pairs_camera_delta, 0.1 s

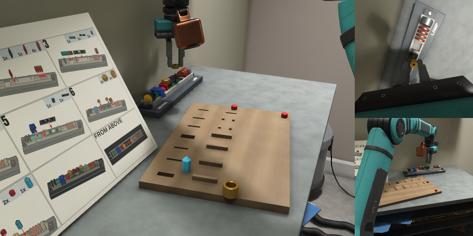R -6 -159 1021, -1 92 40, 98 -8 19, 20. Camera 358, 1 -92 -40

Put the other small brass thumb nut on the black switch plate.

position x=-1 y=+7 z=+12 rotation rx=+0.4 ry=-0.3 rz=-0.1 grip=-4
